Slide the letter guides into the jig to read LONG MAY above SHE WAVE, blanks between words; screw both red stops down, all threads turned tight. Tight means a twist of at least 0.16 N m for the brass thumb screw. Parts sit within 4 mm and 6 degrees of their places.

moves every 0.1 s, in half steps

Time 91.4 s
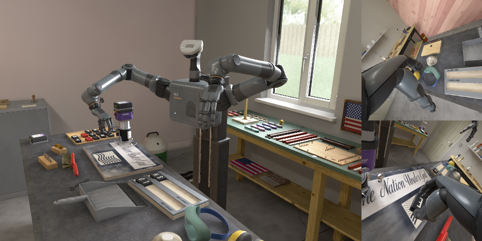C516 R392634671499600501582501443042t517517623i526576624m506576624r487542557e412559752 L524581545500600500533500594096t517513622i529394623m506393625r482393621e609547614

R595492407500488500500
R599492409500488500500
R603492414500486500500e474496437
R605496418500486500500e477492430
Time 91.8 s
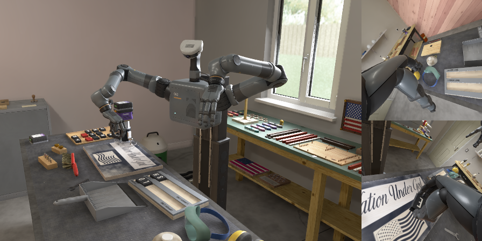C516 R416632649498600502588502453042t517517623i526576624m506576624r487542557e407559740 L524581545500600500533500594096t517513622i529394623m506393625r482393621e609547614

R606498419499486502500e479494423
R610500422497484501500e481498413
R611500423497480501500e486498402
R610506424500472500500e493504385
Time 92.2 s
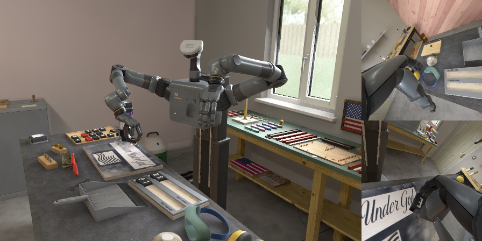C516 R436632635497600502593503462042t517517623i526576624m506576624r487542557e403558721 L524581545500600500533500594096t517513622i529394623m506393625r482393621e609547614

R607514422499462502500e503512370
R596528417499444502500e516530350
R579542413499426502500e534550337
R553562413500414500500e552572338
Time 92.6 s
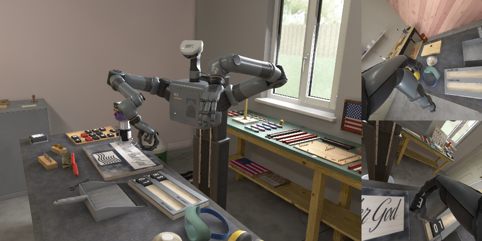C516 R460638615495600500600505504042t517517623i526576624m506576624r487542557e406564689 L524581546500600500533500594096t517513622i529394623m506393625r482393621e609548614

R530574419500412500500e570574359
R515578438498424499500e571568389
R504572457497444501500
R498552477497468501500
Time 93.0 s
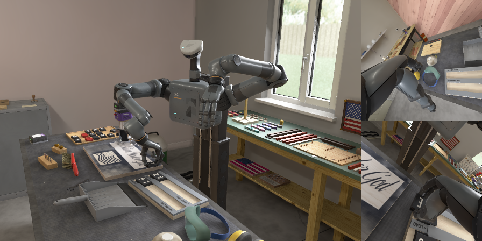C516 R464654601497600498583504556042t517517623i526576624m506576624r487542557e421579665 L525582545500600500533500594096t517513622i529394623m506393625r482393621e609547614

R497532491499486502500
R497516498499496502500
hold
hold
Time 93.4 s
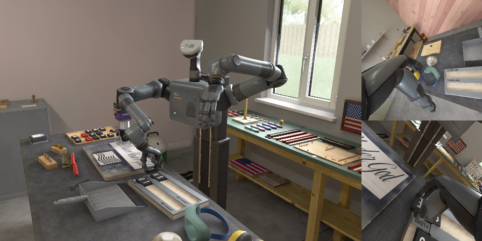C516 R464658600497600497579504561042t517517623i526576624m506576624r487542557e423582662 L524581545500600500533500594096t517513622i529394623m506393625r482393621e609547614

R500498500499500502500
hold
hold
hold
R502506497
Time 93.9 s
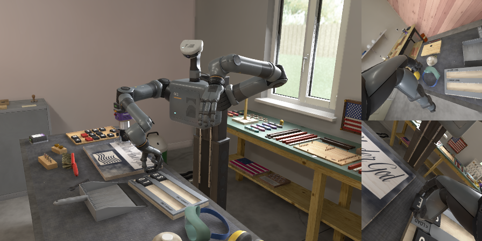C516 R464658600496600497579505561042t517517623i526576624m506576624r487542557e423582662 L524581545500600500533500594096t517513622i529394623m506393625r482393621e609547614

R504512493
R504512493501500498500
R505506496
R507502497
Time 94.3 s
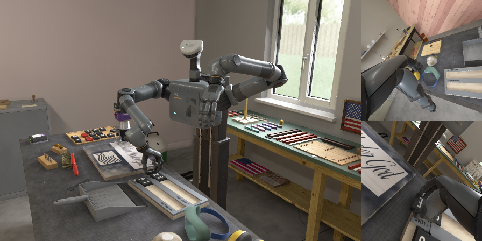C516 R465660598497600497579504561042t517517623i526576624m506576624r487542557e425583661 L524581545500600500533500594096t517513622i529394623m506393625r482393621e609547614

R509500501
R508502498504500493500
R504504493509498487500
R507504486
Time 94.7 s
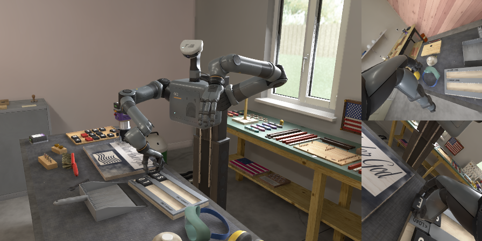C516 R466661598501600500579499562042t517517623i526576624m506576624r487542557e427586660 L524581546500600500533500594096t517513622i529394623m506393625r482393621e609547614

R513500480503500495500
R514498478
R515500481
R515500481499500502500e524494485
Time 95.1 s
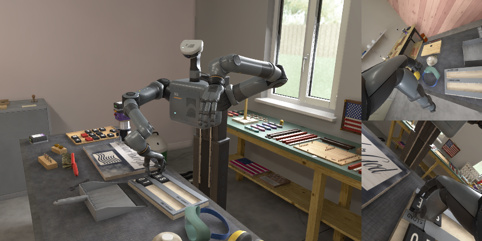C516 R469661594503600502579496562042t517517623i526576624m506576624r487542557e432588656 L525581545500600500533500594096t517513622i529394623m506393625r482393621e609547614

R514500483
R509500487
hold
hold
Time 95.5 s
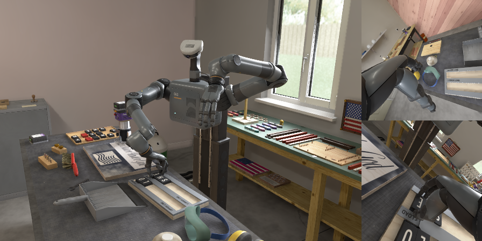C516 R471661591503600502579497562042t517517623i526576624m506576624r487542557e436588653 L525581545500600500533500594096t517513622i529394623m506393625r482393621e609547614

hold
hold
R500500500
Rt501507499i500497500m500497499r500501500
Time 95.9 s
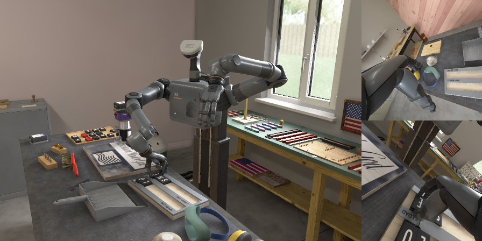C516 R471661591503600502579497562042t517517623i526576624m506576624r487542557e436588653 L524581545500600500533500594096t517513622i529394623m506393625r482393621e609547614

Rt500501500i500499500m500499500r500500501
Rt500499500i500501500m500501500r500499500
Rt500499500i500502500m500502500
Rt500498500i500502500m500502500
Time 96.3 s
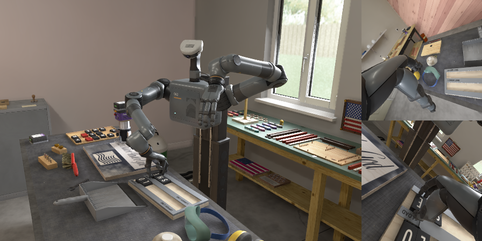C516 R471661591503600502579497562046t517515623i526578624m506578625r487541557e436588653 L524581545500600500533500594096t517513622i529394623m506393625r482393621e609547614

Rt500497500i500503500m500503500
Rt500496500i500503500m500503500r500500501
Rm500503500r500499505
Rt500499500r500500506
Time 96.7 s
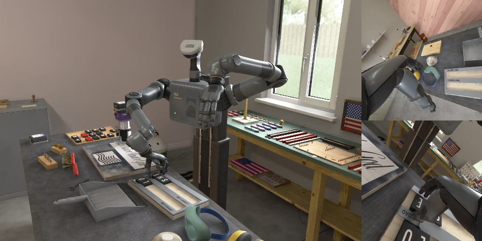C516 R471661591503600502579497562053t517512623i527581624m506582625r487540560e436588653 L524581545500600500533500594096t517513622i529394623m506393625r482393621e609547614

Ri500501500r500499506
R500496500r500500505
R500488500
R499462502
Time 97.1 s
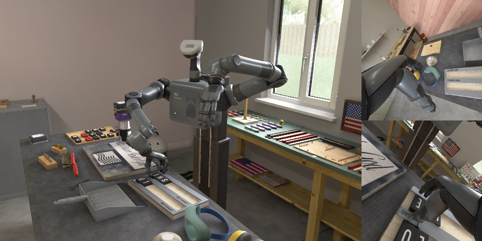C516 R471659591503600502579497562054t517512623i527582624m506582625r487540566e436587653 L524581545500600500533500594096t517513622i529394623m506393625r482393621e609547614

R496426502r500500501
R484400509500504500500e467444517
R470390523500506500500e454434529
R451388537500508500500e441438549
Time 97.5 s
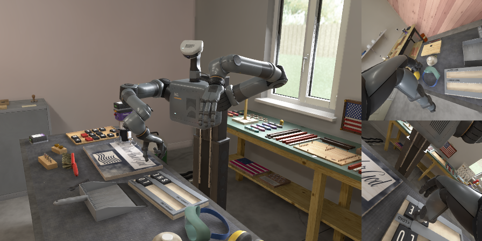C516 R466638594502600501581498559054t517512623i527582624m506582625r487540567e429576658 L525581545500600500533500594096t517513622i529394623m506393625r482393621e609548614

R438392550501512498500e436444561
R431400560501512498500e437448573
R430406566501512498500e442452579
R430412573503512499500e449456584
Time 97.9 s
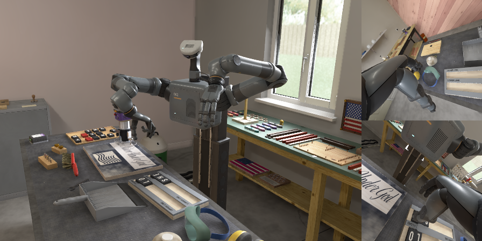C516 R452617607503600501586497552054t517512623i527582624m506582625r487540567e415565673 L524581545500600500533500594096t517513622i529394623m506393625r482393621e609548614

R430418581503510499500e455460593
R427428588502508501500e460468596
R425440594503508499500e466476602
R422454599501506498500e474482605
